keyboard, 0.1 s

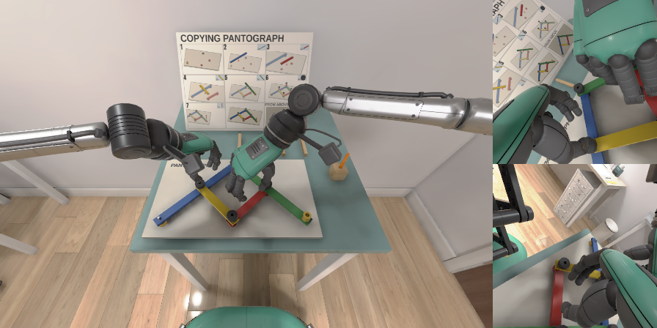R 13 385 244, 1 100 0, -92 1 -40, 33, tips 15 23 124, 23 71 125, 7 71 125, -10 40 66, -22 39 59. L -101 387 301, 0 100 0, -55 0 -84, 34, tips 16 -23 124, 24 -72 125, 6 -72 125, -10 -41 66, -22 -39 60. Base. Head 0 40. Camera 472, 0 77 64, 100 0 0

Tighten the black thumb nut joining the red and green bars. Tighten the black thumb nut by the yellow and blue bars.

R> d3 w4 q9 x1 L> a5 f2 s4 q8
